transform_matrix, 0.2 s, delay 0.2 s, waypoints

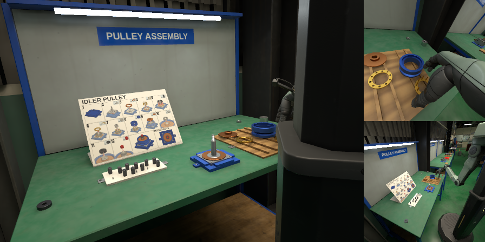R 637 67 92, 4 29 -96, 100 -8 1, 103, tips 19 -5 149, 30 117 150, 8 117 150, -13 49 80. Base. Camera -360 150 352, 91 34 -23, 33 -94 -7
matrix: 0.073 0.997 0.036 0.637 0.953 -0.080 0.293 0.067 0.295 0.013 -0.955 0.092; gripper: 0.103; thumb: 0.019 -0.005 0.149; index: 0.030 0.117 0.150; middle: 0.008 0.117 0.150; ring: -0.013 0.049 0.080
base: 0.000 0.000 0.000

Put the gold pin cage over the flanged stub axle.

matrix: 0.084 0.995 0.046 0.655 0.953 -0.094 0.289 0.047 0.292 0.019 -0.956 0.077; index: 0.031 0.116 0.150; middle: 0.008 0.116 0.150
base: 0.000 0.000 -0.001
